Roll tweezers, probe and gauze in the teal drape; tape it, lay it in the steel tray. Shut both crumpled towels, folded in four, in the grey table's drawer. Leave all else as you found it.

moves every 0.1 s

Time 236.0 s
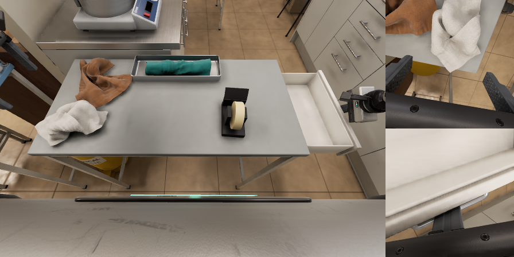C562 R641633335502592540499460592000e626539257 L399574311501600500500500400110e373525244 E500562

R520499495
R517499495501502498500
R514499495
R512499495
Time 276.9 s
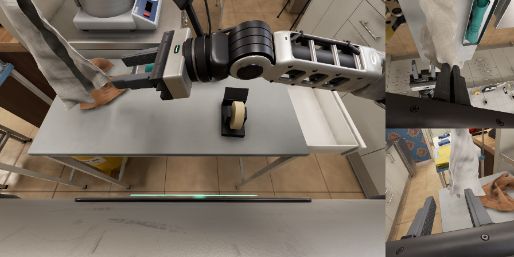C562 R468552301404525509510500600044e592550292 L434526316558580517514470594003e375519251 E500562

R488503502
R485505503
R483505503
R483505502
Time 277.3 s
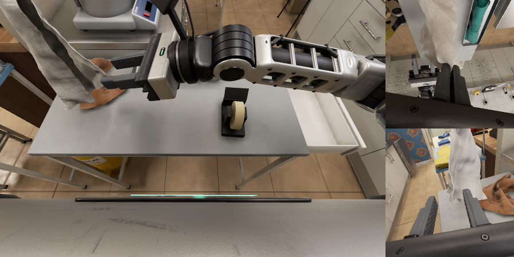C562 R462554302404525509510500600040e585553294 L434526316558580517514470594003e375519251 E500562

R484505502500501499500
R485504502
R487503502
R491503502
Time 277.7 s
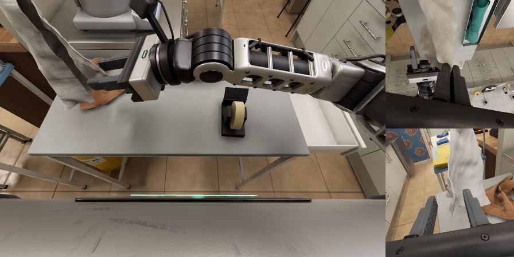C562 R455556303404526510511500599040e578556295 L434526316558580517514470594003e375519251 E500562

R496502501
hold
hold
hold
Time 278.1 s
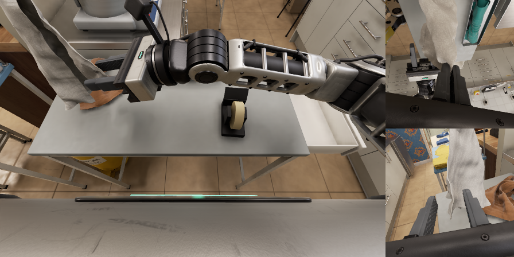C562 R454556303404526510511500599040e577556296 L434526316558580517514470594003e375519251 E500562

R500500500500500500487
hold
hold
hold
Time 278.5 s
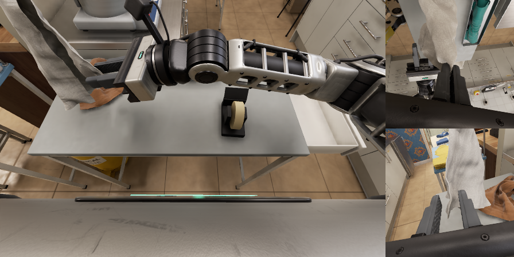C562 R454556303404526510511500599027e577556296 L434526316558580517514470594003e375519251 E500562

R500500500500500500486
hold
R500500500500500500487
hold
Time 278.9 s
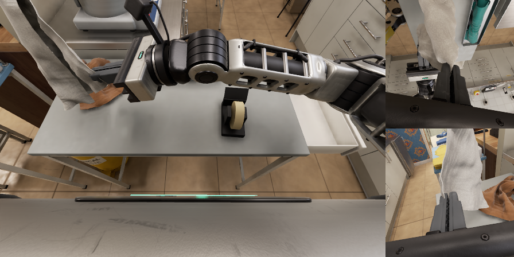C562 R454556303404526510511500599002e577556296 L434526316558580517514470594003e375519251 E500562

hold
hold
hold
hold
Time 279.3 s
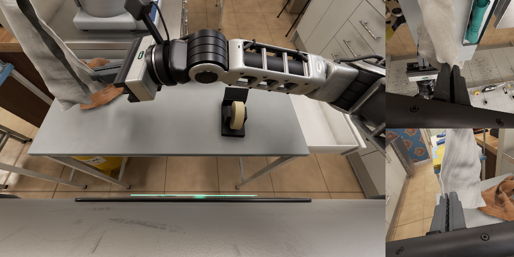C562 R454556303404526510511500599002e577556296 L434526316558580517514470594003e375519251 E500562

hold
hold
hold
hold
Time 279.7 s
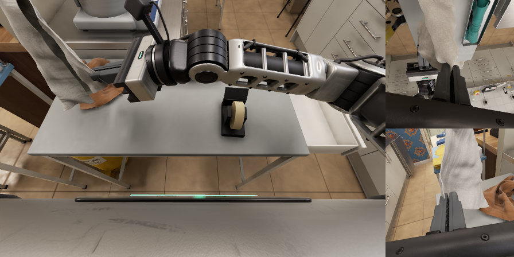C562 R454556303404526510511500599002e577556296 L434526316558580517514470594003e375519251 E500562

hold
hold
hold
hold
hold
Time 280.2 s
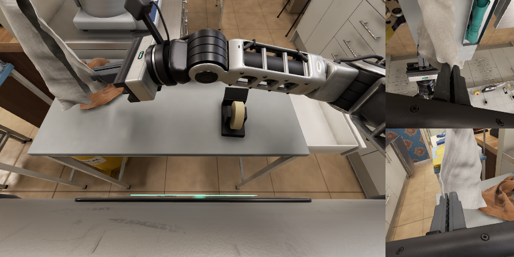C562 R454556303404526510511500599002e577556296 L434526316558580517514470594003e375519251 E500562

hold
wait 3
R501500500
R503500500500499498500 L501501499
R505500499500499497500 L501502498499499499500
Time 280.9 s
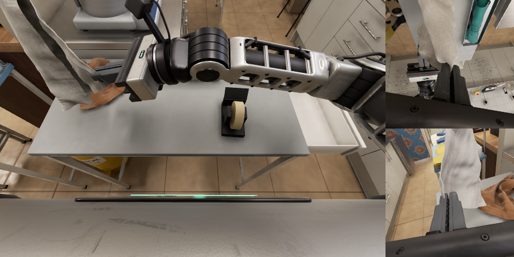C562 R455556303404528509510500600002e578555296 L434526316558580517514470594003e374519251 E500562

R507499498500500495500 L501503497498499499500
R510499498500500493500 L502505496498500499500
R513499499500499492500e509476506 L504506495497500498500
R515499498499498491500e510475505 L504507494497499497500
